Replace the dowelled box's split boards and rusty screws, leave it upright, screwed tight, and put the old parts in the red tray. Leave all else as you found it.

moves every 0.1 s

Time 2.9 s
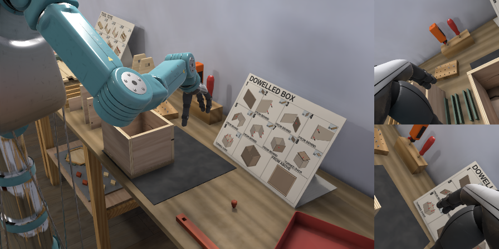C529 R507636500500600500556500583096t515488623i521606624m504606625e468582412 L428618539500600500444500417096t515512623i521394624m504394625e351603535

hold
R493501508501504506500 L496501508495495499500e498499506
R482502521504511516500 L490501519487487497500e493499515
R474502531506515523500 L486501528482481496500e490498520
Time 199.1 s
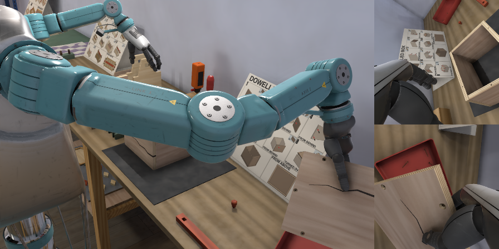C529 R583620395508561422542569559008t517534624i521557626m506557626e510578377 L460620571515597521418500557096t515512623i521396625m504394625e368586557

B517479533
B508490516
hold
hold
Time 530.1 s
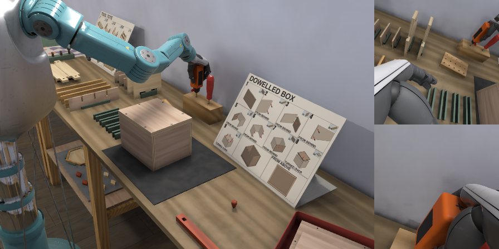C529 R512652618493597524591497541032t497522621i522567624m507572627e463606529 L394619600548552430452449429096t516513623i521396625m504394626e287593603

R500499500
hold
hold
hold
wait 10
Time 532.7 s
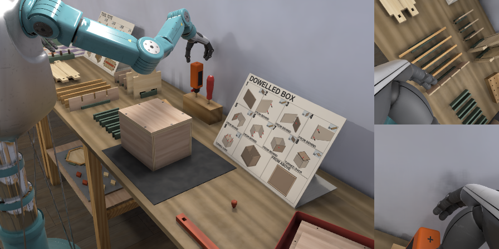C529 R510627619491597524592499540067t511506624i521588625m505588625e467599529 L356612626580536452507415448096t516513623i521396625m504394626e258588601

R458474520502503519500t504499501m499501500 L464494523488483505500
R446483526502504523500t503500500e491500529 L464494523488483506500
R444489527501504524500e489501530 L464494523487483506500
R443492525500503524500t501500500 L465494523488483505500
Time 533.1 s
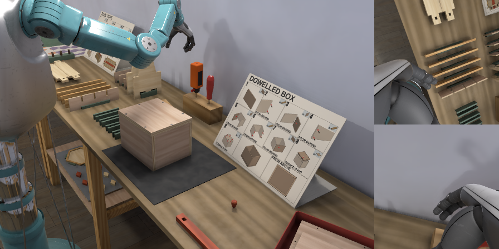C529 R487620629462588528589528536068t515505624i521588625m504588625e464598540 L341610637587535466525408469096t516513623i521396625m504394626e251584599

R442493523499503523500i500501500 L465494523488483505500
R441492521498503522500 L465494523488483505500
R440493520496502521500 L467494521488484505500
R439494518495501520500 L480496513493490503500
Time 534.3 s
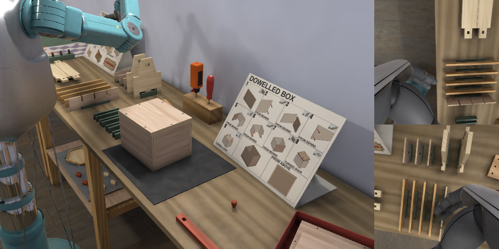C529 R406609642410543507544589509068t515505624i521589625m504588625e446593568 L327607647591538482537407492096t516513623i521396625m504394626e247579598

R441493492486496509500e486487516
R462496494491497506500e491491510
hold
hold
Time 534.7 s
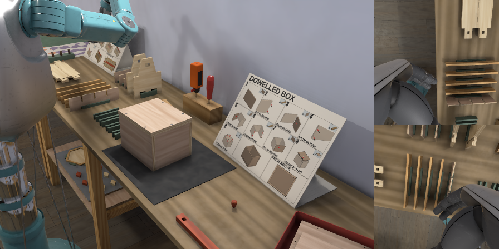C529 R393607640407538499538593501068t515505624i521589625m504588625e442590573 L327607647591538482537407492096t516513623i521396625m504394626e247579598

hold
R500500500500500500500
hold
B500500499
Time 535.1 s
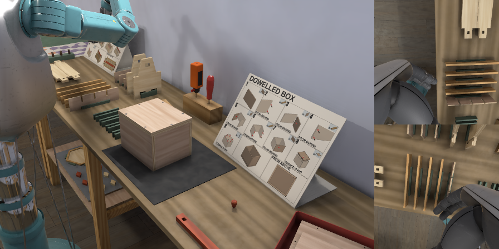C529 R393607640407538499538593501068t515505624i521589625m504588625e442590573 L327607647591538482537407492096t516513623i521396625m504394626e247579598

B498497494
B494492484
B490487473
L502499498500500500500 B487482462
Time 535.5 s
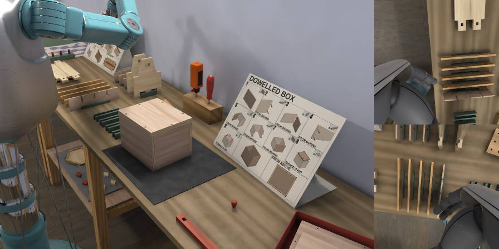C529 R404607633408538505538593498068t515505624i521589625m504588625e447590565 L338607644590538476536407490096t516513623i521396625m504394626e254579599

B483478452
R501500500 B480474443
B477471436
B475469430
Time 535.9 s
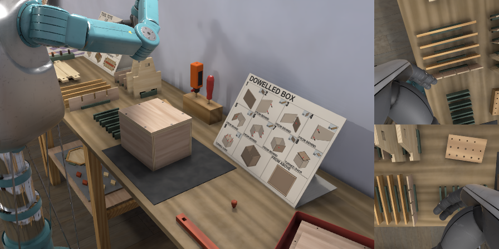C529 R434607609410538521537593492068t515505624i521589625m504588625e463590536 L372607631584538460534407484096t516513623i521396625m504394626e279579602

B473467426
B472466424
B471466423
B472467424
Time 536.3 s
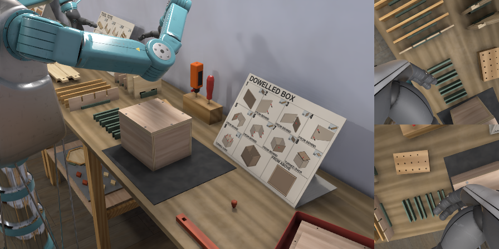C529 R466607569417538542534593483068t515505624i521589625m504588625e477590492 L410607605572538442529407477096t516513623i521396625m504394626e313579599

B473468426
B475469431
B478471437
B481475445
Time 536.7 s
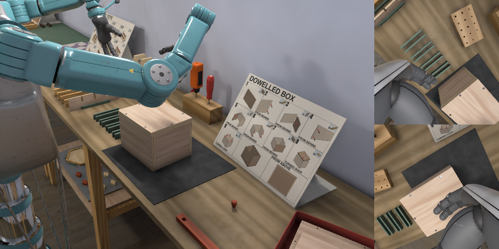C529 R485607529428537558530593477068t515505624i521589625m504588625e481590450 L438607575559538429524407471096t516513623i521396625m504394626e342579590

B483479453
B487483463
L499500501 B491488474
B495494485
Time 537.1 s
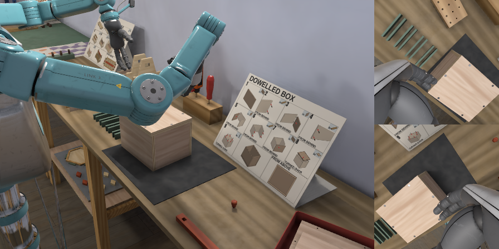C529 R491607507434537565527593474068t515505624i521589625m504588625e478590427 L449607559551538423521407468096t516513623i521396625m504394626e358579582

hold
hold
hold
hold
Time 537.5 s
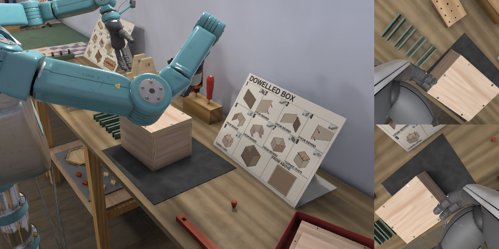C529 R491607508434538565527593474068t515505624i521589625m504588625e478590426 L449607559551538423521407469096t516513623i521396625m504394626e359579581

hold
hold
hold
hold
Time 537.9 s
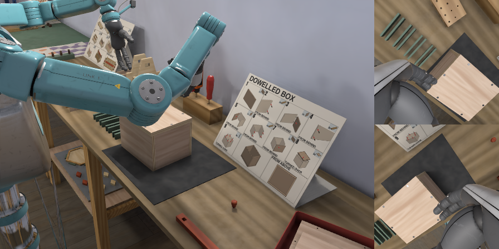C529 R491607508434538565527593474068t515505624i521589625m504588625e478590425 L450607559551538423521407469096t516513623i521396625m504394626e359579581

hold
R500503500e499505502 L500503500e501507499
R500510500e498516504 L500510500e503521498
R500520501e498527506 L500520500e505534497
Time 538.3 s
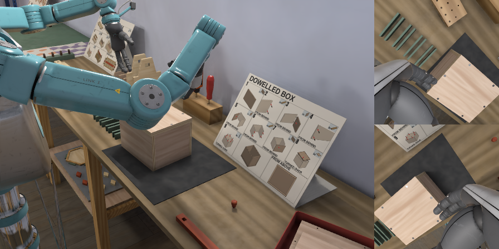C529 R491610507434538565527593474068t515505624i521589625m504588625e478592426 L449610559551538423521407469096t516513623i521396625m504394626e359583581

R501526500e498532506 L501526500e505540497
R500527500e498533506 L501527500e505539496
R500523500e498530505 L500523500e505535497
R500518500e500527505 L500518499e505532498
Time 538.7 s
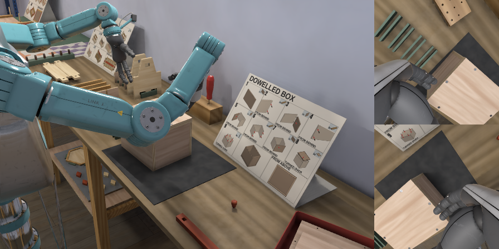C529 R492620508434538565527593474068t515505624i521589625m504588625e477606428 L450621559551538423521407469096t516513623i521396625m504394626e361599579

R499512500e501523506 L500511500e506528499
R499504500e500514505 L500504500e505517498
hold
hold
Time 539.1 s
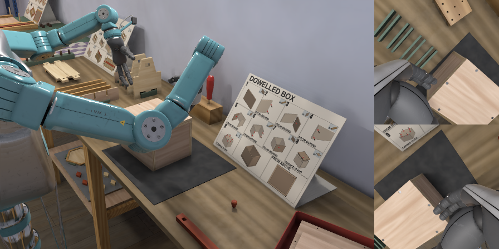C529 R491622507434538565527593474068t515505624i521589625m504588625e477612430 L450622559551538423521407469096t516513623i521396625m504394626e363607579

hold
hold
hold
hold
Lt502498501i500496499
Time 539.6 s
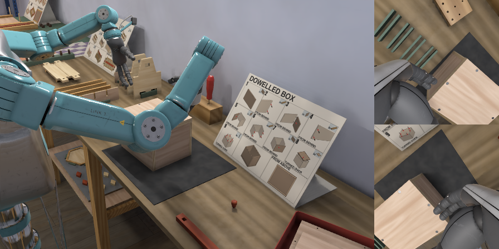C529 R491622507434538565527593474068t515505624i521589625m504588625e477612430 L450622559551538423521407469096t516513623i521396625m504394626e363607579

Lt521487503i503485494m500492499
Lt549453495i507472484m501475493
Lt554422475i511467476m502459481
Lt533415462i510473476m502460475
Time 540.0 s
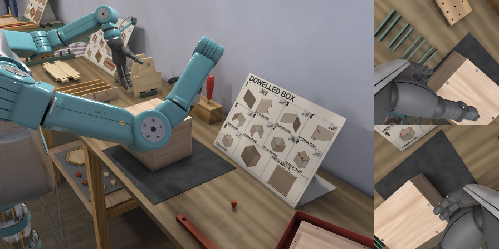C529 R491622507434538565527593474068t515505624i521589625m504588625e477612430 L450622559551538423521407469089t561474620i528370611m505369619e363607579

Li507484482m501476481
Lt496469480m500488488
Lt495489494
Lt496496499
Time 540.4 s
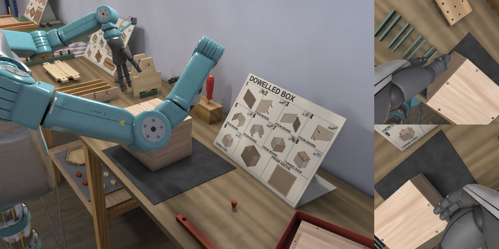C529 R491622507434538565527593474068t515505624i521589625m504588625e477612430 L450622559551538423521407469049t571414587i534357597m505343598e363607579

Rt503502501i501502500 Lt498498500
Rt523515501i503518497m500510501
Rt548541491i507534489m500534498 Lt500499499
Rt551565472i510544479m501554485
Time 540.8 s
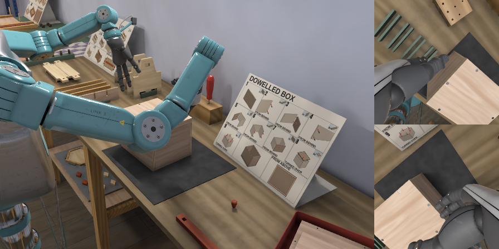C529 R491622507434538565527593474069t538518625i524605623m504600627e477612430 L450622559551538423521407469048t569412587i534357597m505343597e363607579

Rt533566463i510538474m501552477
Rt509548469i507526477m501537474
Rt498525482
Rt496509495
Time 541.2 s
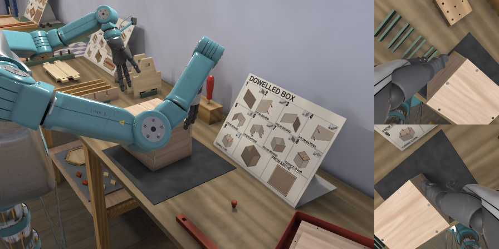C529 R491622507434538565527593474051t571584588i534645595m505655600e477612430 L450622559551538423521407469048t569412587i534357597m505343597e363607579

Rt497503499
R501508503499500502500t498501500i500496505m500495506 L504508500499500501500i500502502m500505506
R504525510496500505500i499490511m500489512e502492505 L513524499496500505500i499507507m500511512
R506538516494500507500i499489511m500488512e502488512 L520538499494500508500i499508508m500512513
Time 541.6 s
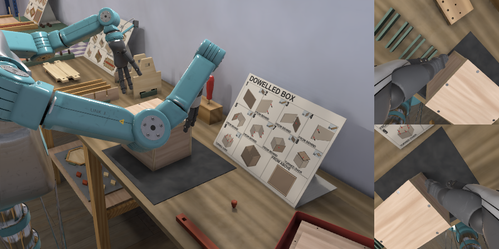C529 R492627509432537564524593472045t568587587i534642598m505652604e477611431 L452627559550537422523407471043t569412587i534361602m505347603e365608577

R509543517493501507500i498489510m500487512e498490522 L523542499493500508500i499506505m500514513
R506543518494501507500i498485511m500483513 L521542498494500507500i499505503m500518513
R501543517495500505500t500501500i499495504m500495504 L518543495496500505500i499505503m500509507
R499535513497500503500t498502499i498488508m500487508 L514535495498500504500i499505503m500509505
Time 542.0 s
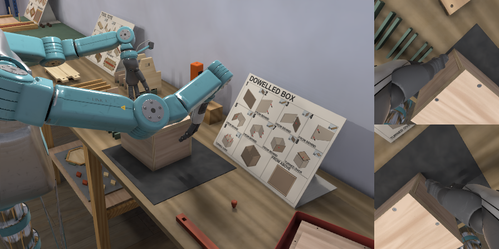C529 R494645516429535561514592464028t568587587i532627611m505635618e474608443 L460644557546535418533408479028t569412587i532372612m505366619e377610570

R499519506498501501500t496504498i497480510m500477510 L507519496i499506502m500504502
Ri497479510 Lt499500500i501493494m500505503
Rt502499500i500502499m500503498 Lt498498499i500502500m500516507
Lt497498499i498516507m500525509
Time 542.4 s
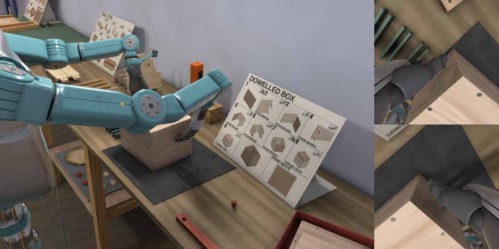C529 R493649518429535561513592462007t565590585i529610620m505616627e473607446 L462649556545535418535408480024t568412586i532373612m505373623e380611568

Lt496497499i498517508m500521507
Lt502501501i500500499m500487495
Lm500479492
hold
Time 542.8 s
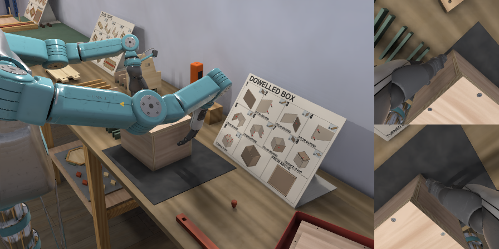C529 R494649518429535561513592462022t568588586i531621615m505630621e473607446 L462649556545535418535408480018t568411587i531382616m505376624e380611568

hold
R499500502 L502500499i500499500
R494500508 L507500493
R489500514 L511500487500499499500
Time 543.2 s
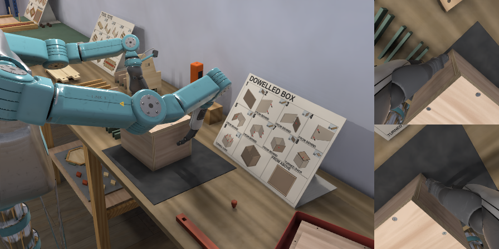C529 R493649519429535561513592462022t568588586i531621615m505630621e473607447 L463649555545535418535408480023t569412587i531378614m505370621e381611567

R488500514 L512500487
R491500511 L509500490
R494500508 L506499493
R494501507m501497502 L505500493m501503502
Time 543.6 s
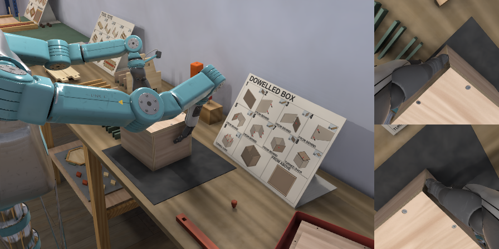C529 R490649523429537560514591461025t568588586i530625613m505633619e471607449 L467649552546536419535409479026t569412587i531375613m505366619e383611565

R493501507502499502500i501496502m501496503 L505501492i500504502
R493500508i501495503m501495504 L506499491i500505503m501506504
R492496509i501493504m501493504 L506496491i500506503
R490490508505500501500t501499501m501492505 L505491489498501496500i500508504m502509505
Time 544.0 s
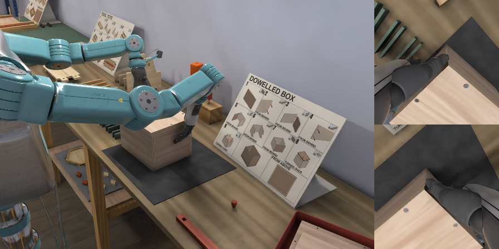C529 R489649524429539559515590459027t568589586i531627611m505636618e471607450 L467649551546538420536410477028t569412587i531373611m505364618e384610565

R485484504510500495500i501490505m501490506 L500484485503501490500t497498499i500509505m502510506
R479478499515500490500i500488507m501487507 L495478481507501484500i500511507m502513507
R475478496517499488500t501497502i500487507m501485508 L492478477509502482500t499501501i500513508m501515508
R475481496517499488500i500485508m500484509 L492481477508503481500t501503502i500515509m501516509
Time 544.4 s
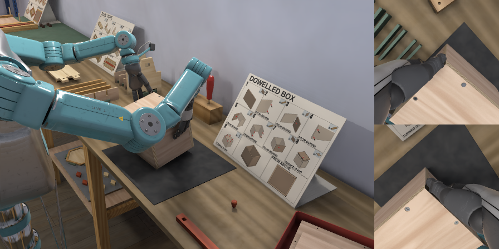C529 R485643521437542565529591469027t568590585i532628610m506637617e473617436 L464643548551542425524409465028t567410585i531371610m505363616e374614570

R475485497517498488500t502496503i499484509m500483509 L492485477508503481500t503504502i500517509m501518510
R474487497517497488500i499483509m500481510 L492488476508503481500t503505503i500518509m501519510
R473490497518497488500i499482509m500480510 L491490475508504480500i500519509m501520511
R473492497518496489500t502496504i499481509m500479510 L491492474508505480500i500519509m501521511
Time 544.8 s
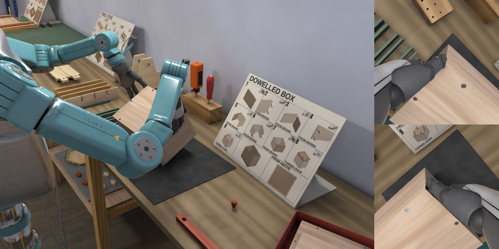C529 R479639517448544573550585484027t568589585i531627611m506636618e471624421 L459639544560544433505415448027t567411586i531374611m506365618e362618573

R472495498517496489500t503495504i499480510m500478511 L492494474507506480500t502503502i500520509m501521510
R472497498517495488500i499480510m500478511 L492497474507506481500i500520509m501522510
R472500498517495488500t502496502i500479510m500478511 L492500474508507480500i500521510m501523510
R472502499518494488500m501478510 L492502474508507480500t501502502m501523510
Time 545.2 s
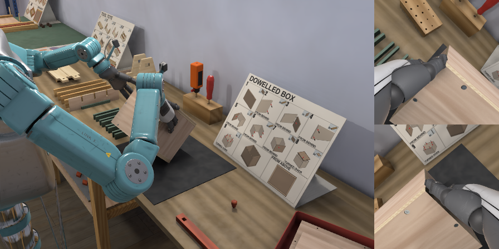C529 R474639512459542581568574496025t568588587i530624613m504633620e466631408 L453640540568542440487427433026t568412586i531376613m505367619e351623574

R472505499518494488500i501480509m501478510 L492504474507508480500i500521509m501523510
R473508499517493487500i501479509m502478509 L493506474507508480500i500521509m501523510
R473510500517493487500t503497501m502477509 L493509474508508480500t502502502i500522509m501523510
R473512501517493487500 L493512475508509480500m502523510
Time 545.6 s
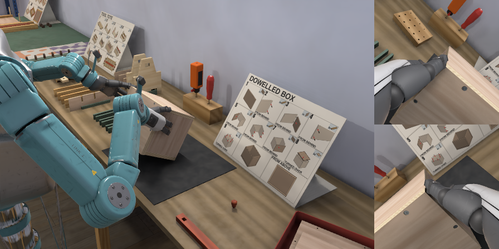C529 R469644508469537588583556506025t569586588i530622614m504630621e456638396 L448643537576536447472444422025t568412587i530377614m504369620e340630570

R473514501517493487500i502480508 L493514475509509481500t502502501i501521509m502523510
R474516501517492486500t501499500i502480508m503479508 L494516475509509481500t502502501i501521509
R475517502517492486500 L495518476509509480500t503503501m503522509
R475520503516492486500 L495521477509510480500t502502500
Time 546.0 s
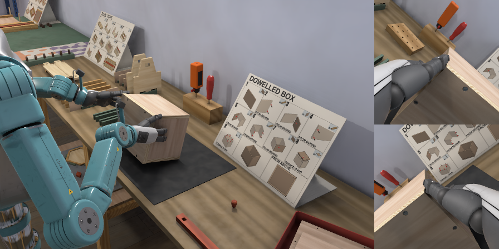C529 R464652504476528593593534513025t570585588i529622615m504629621e440644386 L443651534583528451461466414024t570414588i530379615m504371622e326638560

R476525503516492485500t499501499m504480508 L496525477509510481500t503503500i502520508
R478526504514492486500t499502499i503481507 L497526478508510483500t501501500
R482516506510492492500t499502499m504481508 L500518480505509489500t499499500m504521508
R486505510i503481507m504481508 L504507482501509494500
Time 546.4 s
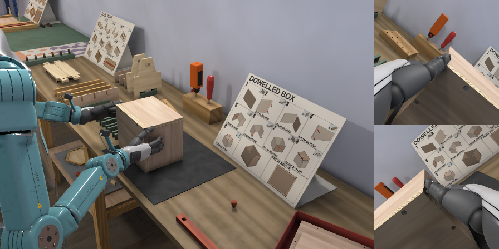C529 R460662501481519596598514516023t570587587i532621615m506629622e420649383 L440661532586519453455486412025t572415587i531379615m506371622e317647543

Rt499501500m503482508 Lt497498500i501519507
Rm502482508 Lm501520507
Ri499482507m501482508 L506499483i499519507
Rm500482508 Lt499499500i498519507m500519507
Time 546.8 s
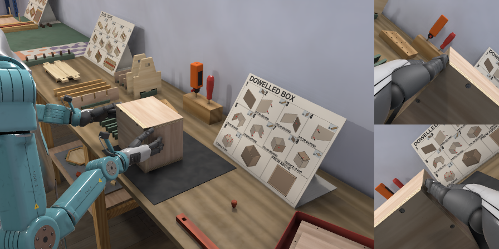C529 R460662501482518597598514516022t569588587i533621615m508629622e419650384 L440662532587518454455487411022t569413587i533379615m508372621e316648541

R488498511i498482507 L505499484
R495498504i498483507m499483507 L500499493i497518507m499518508
R505498495i497483507 L493499507
R511499489 L489500514m499516507
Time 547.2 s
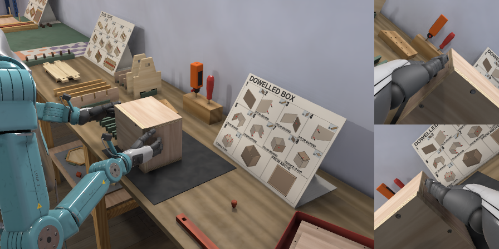C529 R462662499478517596597514519012t569588587i531610619m507619626e422648381 L438662534585517450452486414011t568412587i531391620m507382627e314646543

R512499486i498492504m500491503 L489500516i498508504m499509504
R509496487497496504500i499500501m500499500 L490496514496503504500i499496499m499501500
R507492491493498510500i500513495m499512495 L493492510492502510500i500486495m499487495
R505490496490499515500i501515493m499515494 L497490506490501514500i501485493m500484493
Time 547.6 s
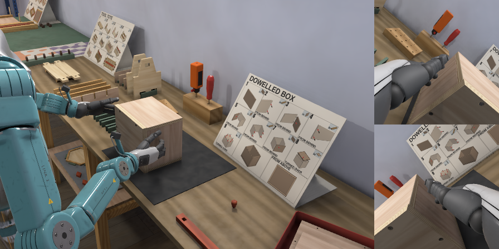C529 R465660494473520594594525522013t569588587i530612619m506620626e433642375 L434660539581520446450475417013t568412587i530387619m506381626e312638554

R505490501489499516500m499513494 L502491505489501516500i501488495m500486494
R506490503488499515500i500506497e543478504 L504491504489501516500m500493496
R506490504488499515500e540479508 L505491505489501516500i500498499
R507491505488500515500e534481511 L506491505488500516500
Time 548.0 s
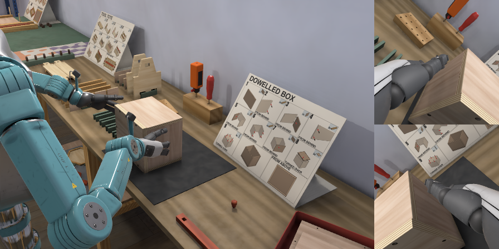C529 R468656496467529590586549516023t569588587i531621615m506629621e449633376 L436656541576529441459452423023t568412587i531379615m506370621e319627569

R507491505489500515500m500501500 L507491506488500516500
R508492505489499515500 L508492506489501516500
R509493506488499515500 L509492506489501515500
R510493507488500515500 L509492506489500515500
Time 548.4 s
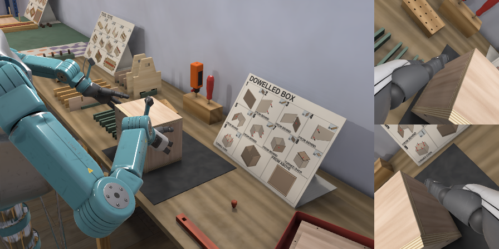C529 R471653498459535584573569506023t569588587i531621615m506630621e460627383 L439653543569535436472432433023t568412587i531379615m506370621e328619577

R509493507489500515500 L509494507489500516500
R509494507489499515500 L510494507488501516500
R510495508489499516500 L511495507488501515500
R511495509489500516500 L511496508489500515500
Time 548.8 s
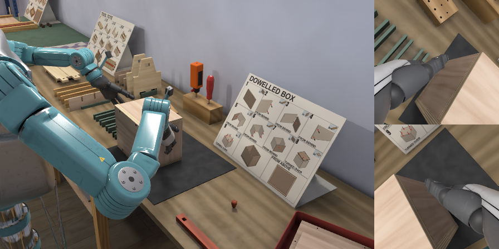C529 R475651501451538578555584494023t569588587i531621615m506630621e467625392 L443651546560538429489417446023t568412587i531379615m506370621e338615579

R511496509488500515500 L511496508489500515500
R511497508488500515500 L511497508489500515500
R511499508489500515500 L512498508489500515500
R512500509489500515500 L512499509489500516500
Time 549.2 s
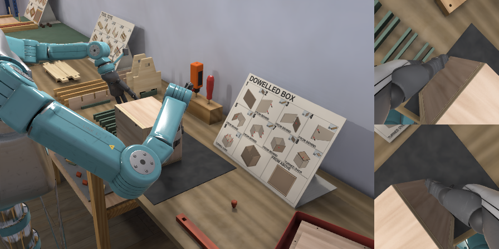C529 R479650504442538572535592480023t569588587i531621615m506630621e472622405 L447650549551538423508409460023t568412587i531379615m506370621e350613579

R512500509489500515500 L512500509489500516500
R511501510489500515500 L513502508489500515500
R510502512489500514500 L514503506489500515500
R509503513488499514500 L515503504489500515500
